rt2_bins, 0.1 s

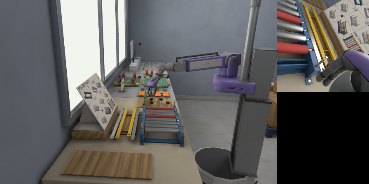R 615 276 124, 0 0 -100, 51 86 0, 24, tips 15 28 122, 24 67 123, 6 68 123, -9 31 79, -18 32 70. Base. Camera 241 1821 633, 29 -91 -29, -95 -31 1

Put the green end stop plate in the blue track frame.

0 140 113 130 129 127 103 197 128 122 130 128 132 129 128 128 128 128 128 129 128 128 130 128 128 128
